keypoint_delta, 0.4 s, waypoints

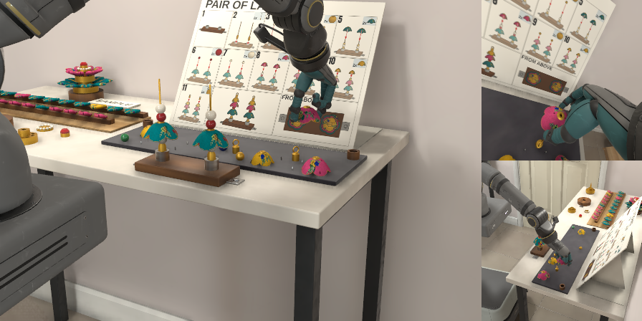R 119 260 1049, -23 96 14, 78 9 62, 31, tips 13 7 105, 12 66 106, 5 37 60. Camera 344, 0 31 95, 100 0 0

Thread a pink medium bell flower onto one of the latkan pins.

R408433447504501503497500496t500502500i500498500m500500500
